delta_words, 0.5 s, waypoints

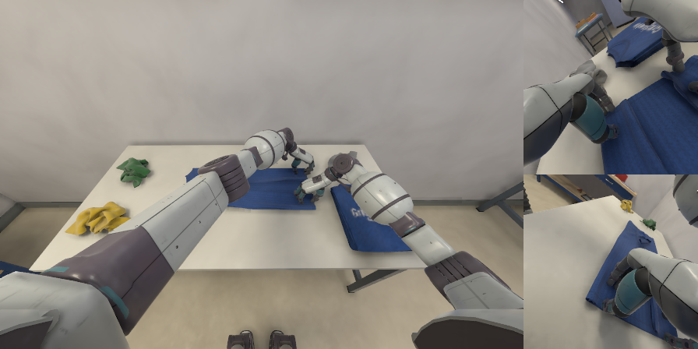R 224 719 480, -2 100 -1, -100 -2 -1, 33, tips 21 31 154, 30 85 155, 6 85 154. L 224 720 669, 3 100 1, -100 3 -1, 33, tips 21 -32 153, 30 -85 155, 6 -85 154. Base. Head 0 48. Camera 1543, 0 74 67, 100 0 0

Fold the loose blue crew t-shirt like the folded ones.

R left 6 down 4 tipleft 1 close 11t500506500i500494500m500495500 L left 6 down 3 away 1 tipaway 0 close 8t501496500i500505500m500504500 B500500500
